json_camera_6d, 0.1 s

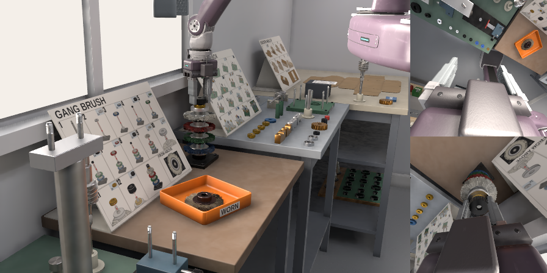R -16 -115 1389, -2 96 29, -84 14 -52, 40. L -44 -174 601, -1 96 29, 11 -29 95, 94. Base. Camera 497, 1 -96 -29
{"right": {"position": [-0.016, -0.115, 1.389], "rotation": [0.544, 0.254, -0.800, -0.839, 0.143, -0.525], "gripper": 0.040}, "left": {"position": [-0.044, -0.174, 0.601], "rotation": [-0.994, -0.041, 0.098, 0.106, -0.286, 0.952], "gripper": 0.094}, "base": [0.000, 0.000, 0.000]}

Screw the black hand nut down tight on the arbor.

{"right": {"position": [-0.016, -0.115, 1.389], "rotation": [0.138, 0.293, -0.946, -0.990, 0.026, -0.137], "gripper": 0.031}, "left": {"position": [-0.044, -0.174, 0.601], "rotation": [-0.994, -0.040, 0.098, 0.106, -0.286, 0.952], "gripper": 0.094}, "base": [0.000, 0.000, 0.000]}
